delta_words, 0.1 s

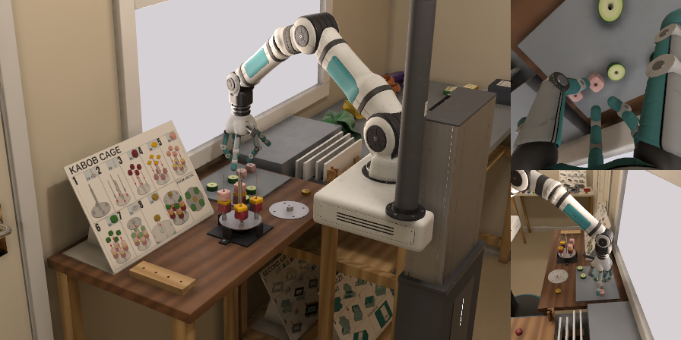R -44 978 2307, 0 100 0, -87 0 49, 40, tips 0 -28 147, 111 -36 131, 16 23 146, -16 22 146, -113 -37 129. Base. Camera 1918, 0 41 91, 100 0 0

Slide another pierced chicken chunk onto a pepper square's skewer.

R down 26 open 4t500498500i501500499m501502500r499502500l500500500 B500500500
